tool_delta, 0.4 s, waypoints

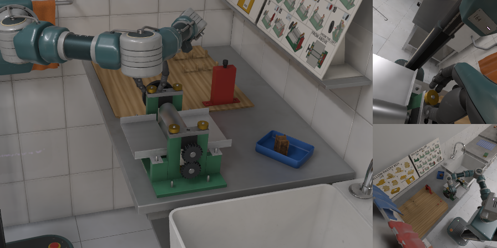R -64 711 1403, -1 100 1, -100 -1 -8, 33, tips 15 23 124, 24 70 125, 6 71 125, -10 40 66, -21 40 59. Base. Camera 1739, 3 51 86, 100 -6 0

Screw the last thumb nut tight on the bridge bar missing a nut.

R501500500500502399501t500500500i500500500m500500500r500500500l500500500 B500500500
